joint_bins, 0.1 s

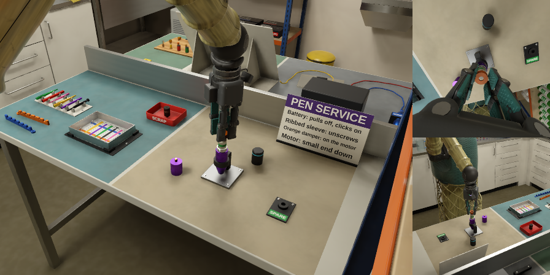R joints 138 12 9 88 -17 -53 43, 833 -261 156, -1 1 -100, -55 -84 0, 24. Torso joints 603. Base. Camera 193 -623 632, 69 45 -56, 55 -84 1

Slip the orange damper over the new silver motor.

128 128 128 128 128 129 128 49 128 128 128 128
